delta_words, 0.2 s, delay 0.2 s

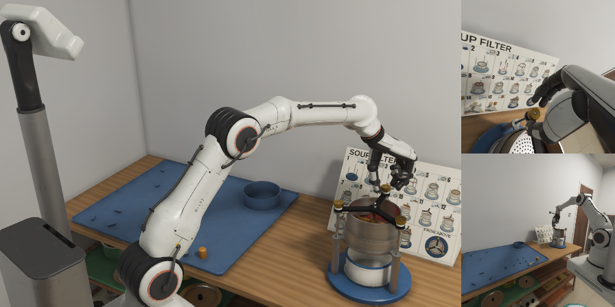R 436 760 1359, 0 100 -1, 94 1 34, 43, tips 21 35 176, 33 99 178, 9 99 177, -14 57 94, -30 55 85. Base. Camera 1036, -2 42 91, 100 4 0

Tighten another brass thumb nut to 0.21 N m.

R up 6 away 1 ccw 16t500500500i500500500m500500500r500500499l500500500 B500500500
